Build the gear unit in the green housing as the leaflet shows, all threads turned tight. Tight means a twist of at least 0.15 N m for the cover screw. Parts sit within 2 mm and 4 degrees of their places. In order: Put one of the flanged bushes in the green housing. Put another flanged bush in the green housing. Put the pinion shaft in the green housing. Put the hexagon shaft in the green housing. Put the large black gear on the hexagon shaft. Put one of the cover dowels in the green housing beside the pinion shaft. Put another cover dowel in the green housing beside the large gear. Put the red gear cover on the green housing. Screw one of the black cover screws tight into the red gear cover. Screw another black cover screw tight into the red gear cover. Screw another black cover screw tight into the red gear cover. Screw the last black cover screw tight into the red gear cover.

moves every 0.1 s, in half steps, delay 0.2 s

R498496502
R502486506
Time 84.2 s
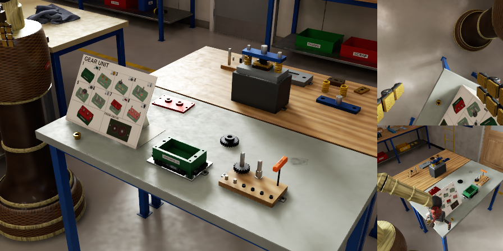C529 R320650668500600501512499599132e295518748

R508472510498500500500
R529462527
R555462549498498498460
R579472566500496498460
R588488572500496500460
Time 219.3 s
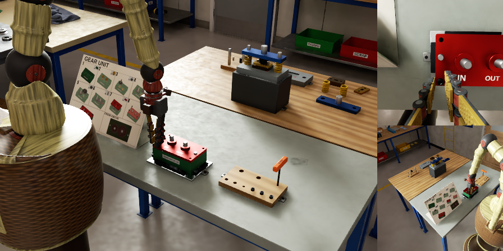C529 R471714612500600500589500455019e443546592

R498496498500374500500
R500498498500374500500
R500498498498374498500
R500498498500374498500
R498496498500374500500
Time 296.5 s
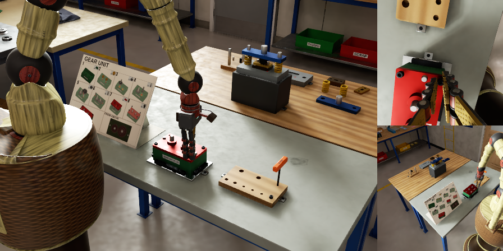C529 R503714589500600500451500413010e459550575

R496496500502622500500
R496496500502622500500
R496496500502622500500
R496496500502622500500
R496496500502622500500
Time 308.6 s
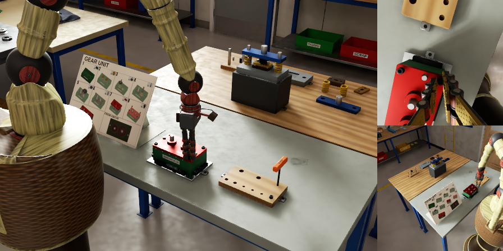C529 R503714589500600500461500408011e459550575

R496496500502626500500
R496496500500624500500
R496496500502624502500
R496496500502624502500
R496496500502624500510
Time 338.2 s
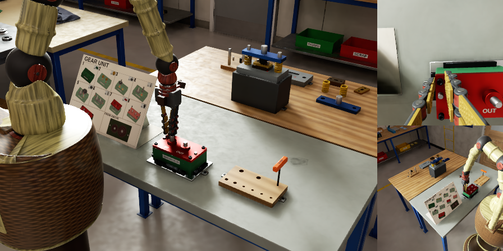C529 R483714628500600500582500442019e446550599

R498496498500380500500
R498496498498380500500
R500496498500378498500
R500498498500378498500
R500498496500380500500
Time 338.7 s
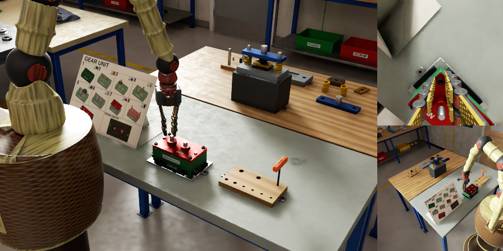C529 R483714628500600500595500530019e446550599

R500496498498380500500
R500496498500380500500
R500496500500378500500
R500498498500378500500
R500500500500380498500
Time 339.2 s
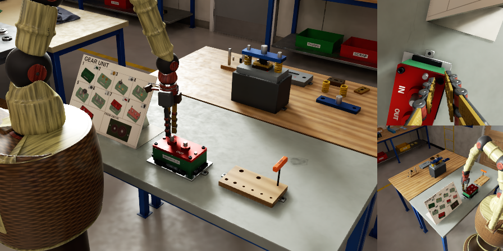C529 R483714628500600500521500598019e446550599

R498502498500388498481
R498500500500422500500
R498498498498468500500
R500498498500534500500
R498498498500588500500
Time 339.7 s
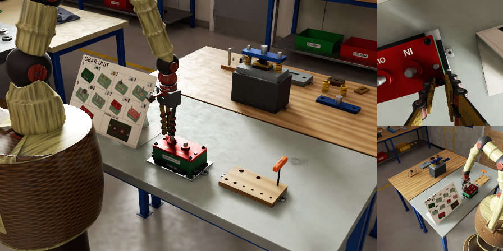C529 R483714628500600500433500574019e446551599

R500496496502616500500
R500496496500622500500
R500496496500622500500
R498496496500622500500
R498496496502620500500
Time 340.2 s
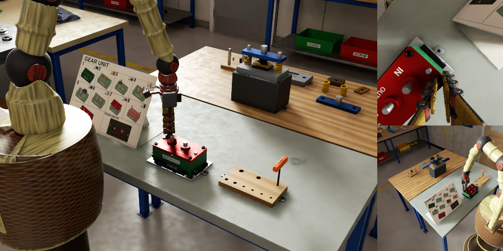C529 R483714628500600500493500600010e446551599

R498496496502620500500
R498496496502620500500
R498496496500622500500
R498496496500622500500
R498496496500622500500
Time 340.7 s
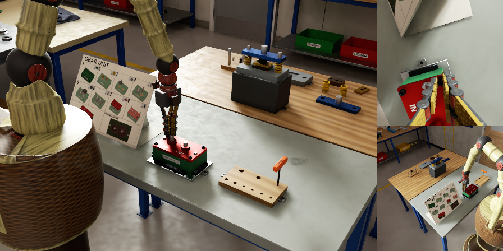C529 R483714628500600500583500556010e446551599

R498496496500620500500
R498496496500614500510
R498496496500578500509
R498496496500530500500
R498494496500464500500
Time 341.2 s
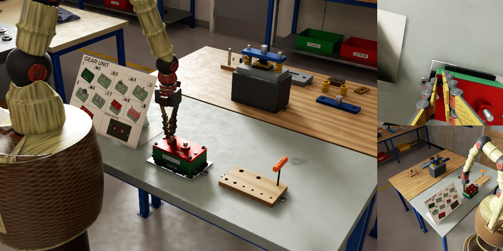C529 R483714629500600500590500457010e446551599

R500492498500412500500
R500494498500384500500
R500496498500378500500
R500498498500378500500
R500496498500378500500
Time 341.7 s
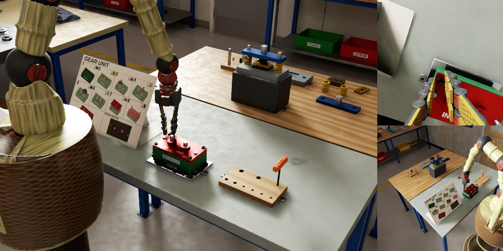C529 R483714628500600500599500490019e446550599

R500496498500378498500
R500496498500376498500
R498498498500376500500
R500498498498378500500
R500500500498378500500
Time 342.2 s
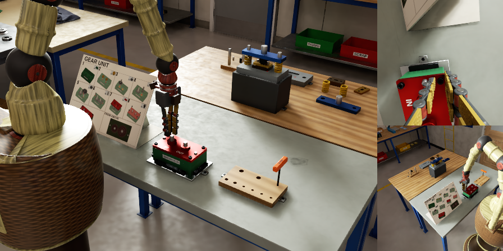C529 R483714628500600500557500582019e446550598

R500500500500378500481
R498500500500378500500
R500498498500386498500
R498496498500424498500
R498496498500468500500
